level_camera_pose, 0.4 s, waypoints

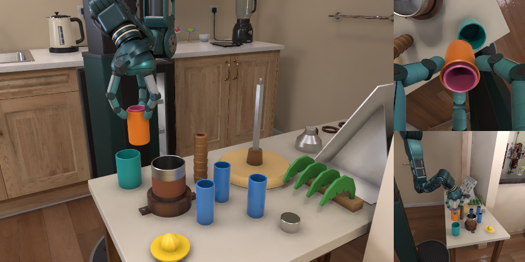R -139 236 725, 1 100 0, -81 1 59, 45, tips 0 -30 152, 27 16 152, -26 15 152. Base. Camera 1202, 0 37 93, 100 0 0
R465559431501600500419501559045t500500500i500500500m500500500 B500500500

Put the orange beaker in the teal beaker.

R459562427500600500429500570030t500513495i482490492m516491493
